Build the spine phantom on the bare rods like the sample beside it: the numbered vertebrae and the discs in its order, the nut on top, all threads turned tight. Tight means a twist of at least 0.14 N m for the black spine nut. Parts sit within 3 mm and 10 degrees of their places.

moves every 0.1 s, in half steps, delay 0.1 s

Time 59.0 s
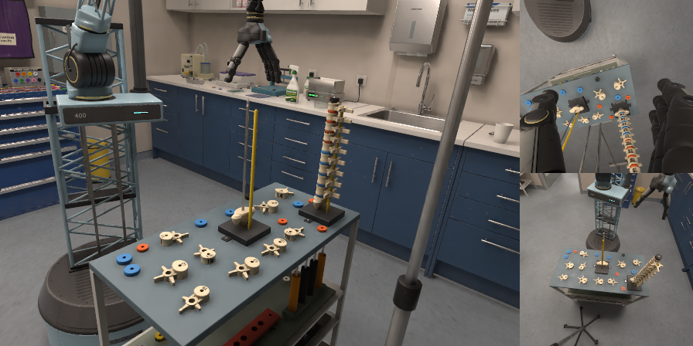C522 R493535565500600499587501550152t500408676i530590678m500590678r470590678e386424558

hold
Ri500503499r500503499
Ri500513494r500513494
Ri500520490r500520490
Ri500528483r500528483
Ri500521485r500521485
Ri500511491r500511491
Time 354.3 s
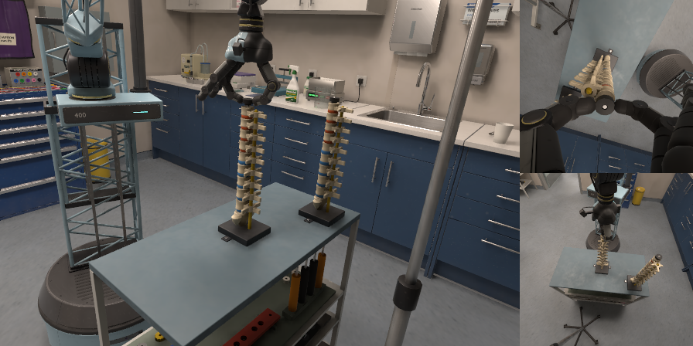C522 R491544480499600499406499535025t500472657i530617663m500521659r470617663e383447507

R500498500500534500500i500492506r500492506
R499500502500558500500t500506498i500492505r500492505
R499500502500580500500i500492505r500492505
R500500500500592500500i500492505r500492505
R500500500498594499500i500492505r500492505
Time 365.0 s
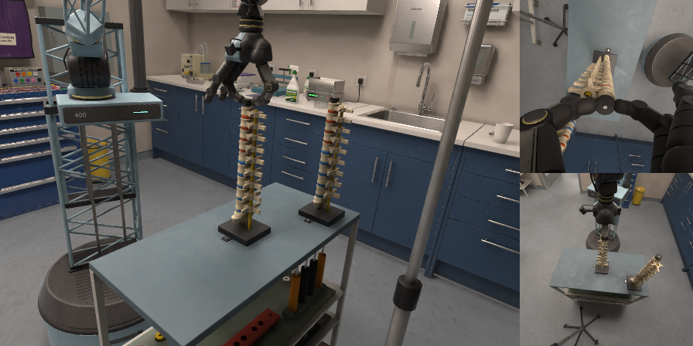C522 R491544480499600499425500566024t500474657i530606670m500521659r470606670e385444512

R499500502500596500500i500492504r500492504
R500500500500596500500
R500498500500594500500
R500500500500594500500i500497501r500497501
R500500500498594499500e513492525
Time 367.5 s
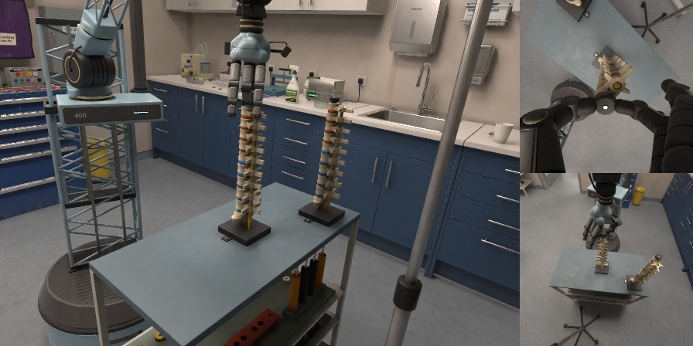C522 R491544480500600499477499403023t500474657i530595676m500521659r470595676e404436544

R496500499500594500500
R496500499500594500500
R496500499502592501500
R498500499500580500500
R498500499500564500500
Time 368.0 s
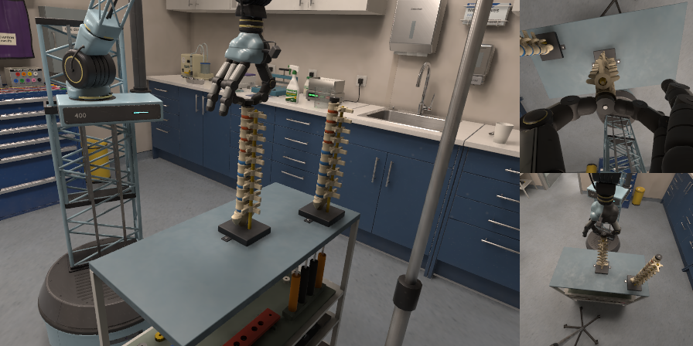C522 R491544480500600500413500451023t500474657i530595676m500521659r470595676e408437550

R498500499500550500500
R498500499500540500500
R498500499500536500500
R498500499500536500500
R498500499500536500500
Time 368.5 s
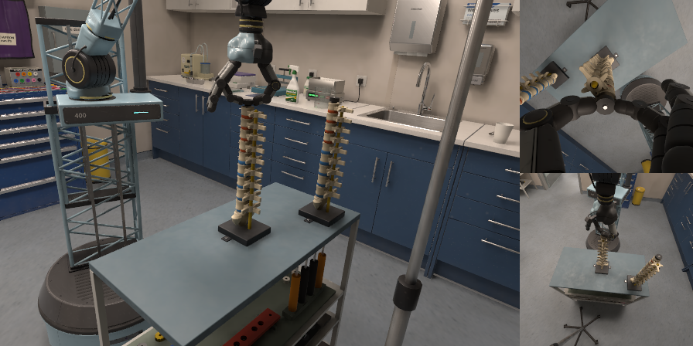C522 R491544480499600500400499490023t500474657i530595676m500521659r470595676e410437552

R498500499500536500500
R498500499500528500500
R498500499501520498500
R498500499501514498500
R498500499500496500500
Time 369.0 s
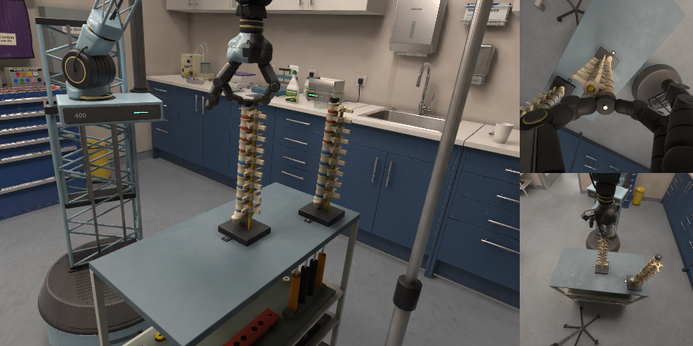C522 R491544480500600500401500515024t500474657i530595676m500521659r470595676e411437554

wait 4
R498500499500500500500t500507497m500491496
Rt500501500m500498500
Rt500499500m500500501
Rm500501500
R500500500t500499499
Rm500501499
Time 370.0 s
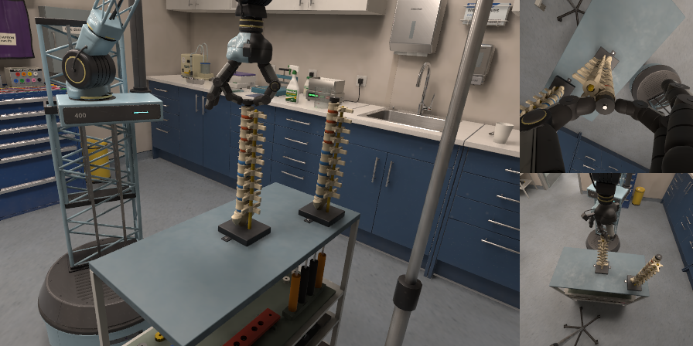C522 R491544480499600499401499512028t500472658i530595676m500523660r470595676e411437554

Rt500496500m500504500
Rt500494501i500513493m500507500r500513493
Rt500495500i500517491r500517491
Rt500499500i500517490r500517490
Ri500515489m500501500r500515490
Ri500513490r500513490
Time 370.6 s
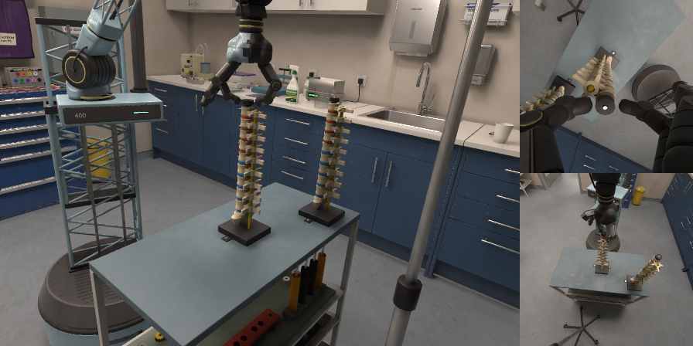C522 R491544480499600500401499512039t500467657i530612667m500529660r470612667e411437554

R500496500r500510492
R500486500i500506496
R498470499
R497450501i500501499
R492434506r500501499
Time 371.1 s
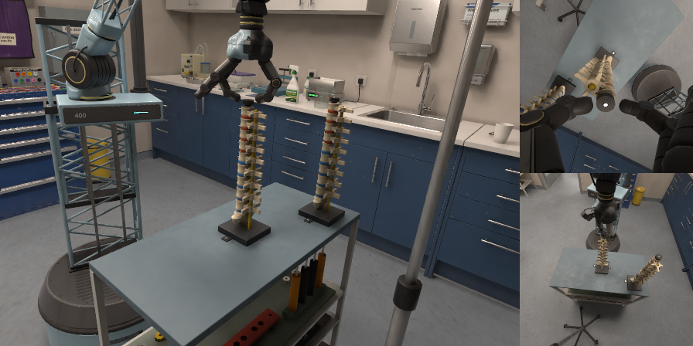C522 R491539480499600499401499512038t500468658i530624657m500529660r470624658e409436554

R478426516
R465426524
R454434531
R454446533
R459460531
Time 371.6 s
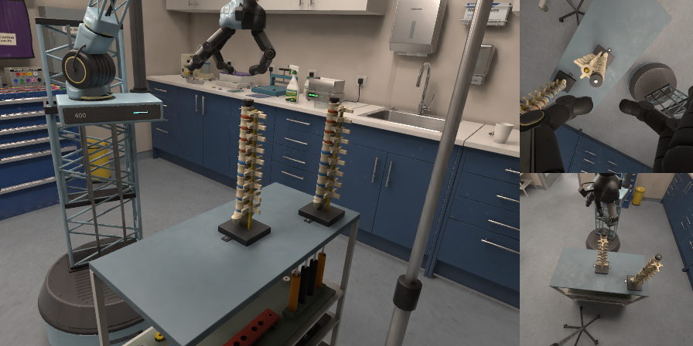C522 R483522485500600499401500512038t500468658i530624657m500529660r470625657e397428561

R467470525
R476480515
R486490510
hold
hold
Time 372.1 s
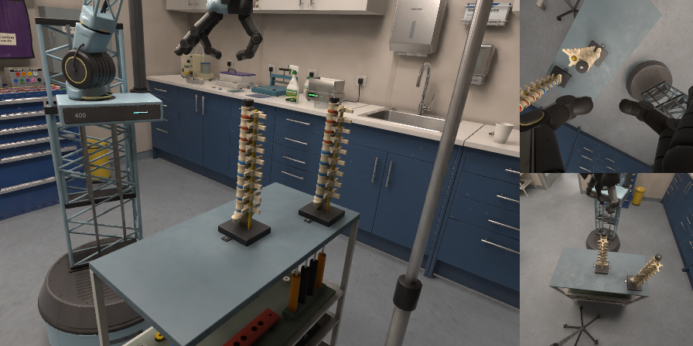C522 R477516490500600499401500512038t500468658i530624657m500529660r470625657e391425564

hold
hold
hold
hold
hold
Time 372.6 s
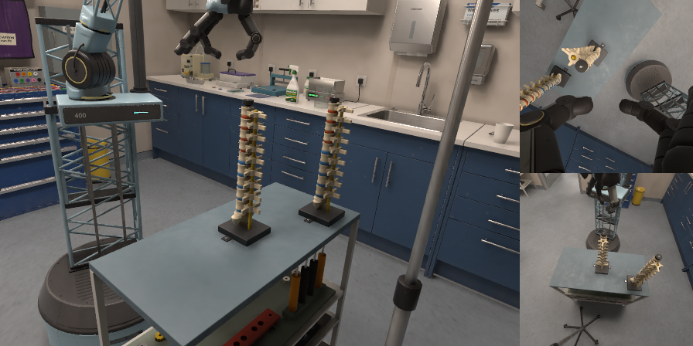C522 R477516490499600500401500512038t500468658i530624657m500529660r470625657e391425564

hold
hold
hold
hold
hold
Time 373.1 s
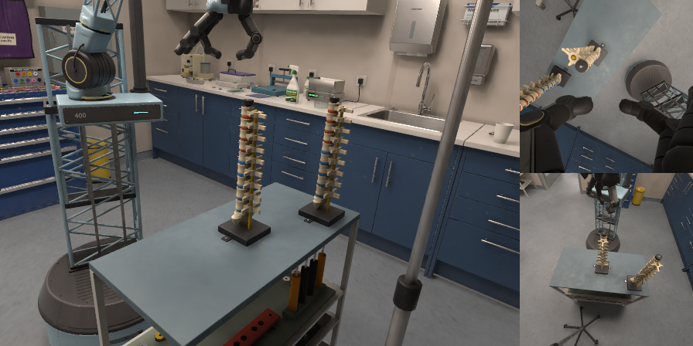C522 R477516490499600500401500512038t500468658i530624657m500529660r470625657e391425564

done
